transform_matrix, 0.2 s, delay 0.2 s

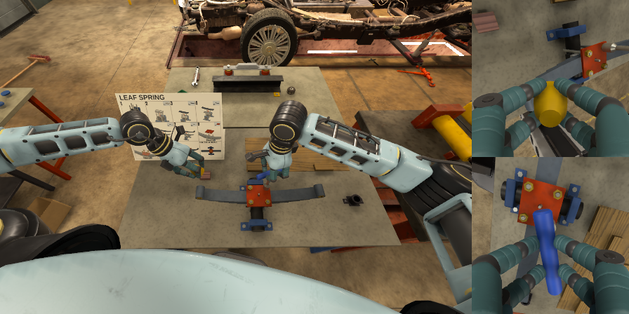R 407 -43 275, 0 -1 -100, 89 46 -1, 11, tips 17 -17 131, 19 10 130, -19 15 131, -19 -12 129. L 365 194 268, 6 -47 -88, -2 -88 47, 6, tips 19 11 130, 19 -12 129, -19 -11 130, -19 11 129. Base. Head 12 57. Camera 122 15 774, 53 11 -84, 20 -98 0
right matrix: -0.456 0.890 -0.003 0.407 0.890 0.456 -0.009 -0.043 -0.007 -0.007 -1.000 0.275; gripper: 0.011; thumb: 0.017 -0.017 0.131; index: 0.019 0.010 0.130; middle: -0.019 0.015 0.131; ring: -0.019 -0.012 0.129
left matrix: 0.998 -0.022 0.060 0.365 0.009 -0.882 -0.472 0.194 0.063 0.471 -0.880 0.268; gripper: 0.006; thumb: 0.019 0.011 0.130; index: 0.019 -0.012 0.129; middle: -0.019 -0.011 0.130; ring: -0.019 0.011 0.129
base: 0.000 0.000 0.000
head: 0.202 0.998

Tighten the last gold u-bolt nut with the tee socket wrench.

right matrix: 0.532 0.847 0.004 0.408 0.847 -0.532 -0.005 -0.045 -0.002 0.006 -1.000 0.275; gripper: 0.001; thumb: 0.018 0.012 0.115; index: 0.022 -0.023 0.110; middle: -0.016 -0.028 0.094; ring: -0.016 0.020 0.109
left matrix: 0.998 -0.022 0.060 0.365 0.009 -0.882 -0.471 0.194 0.063 0.470 -0.880 0.268; gripper: 0.000; thumb: 0.017 -0.012 0.117; index: 0.022 0.025 0.103; middle: -0.016 0.025 0.105; ring: -0.016 -0.024 0.104
head: 0.199 0.998
